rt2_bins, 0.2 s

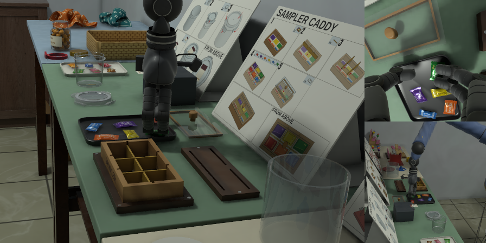R 708 34 18, 0 11 -99, -3 -99 -11, 39, tips 0 -31 159, 15 30 159, -15 30 160. Camera 735 -1021 390, 2 95 -32, 100 0 6

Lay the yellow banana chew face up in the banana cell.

0 127 133 129 128 128 128 190 128 128 128 128 128 128 128 128 128
